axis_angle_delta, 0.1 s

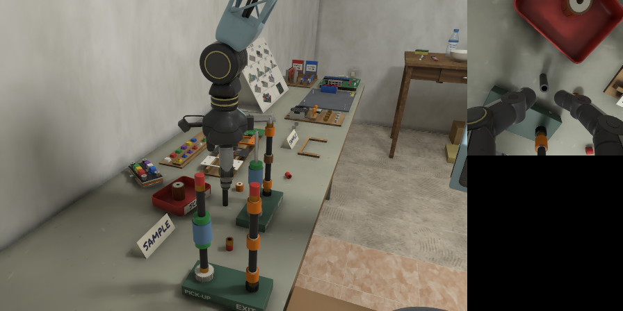R 622 232 88, 4 -4 -100, 64 -77 6, 23, tips 0 -24 176, 30 125 157, 0 22 178, -30 125 157. Camera 180 830 499, 51 -74 -43, -82 -57 0

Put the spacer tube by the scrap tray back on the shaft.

position: 0.0 0.0 -0.7; gripper: 2.2; thumb: 0.0 0.0 0.0; index: 0.0 0.0 0.0; middle: 0.0 0.0 0.0; ring: 0.0 0.0 0.0
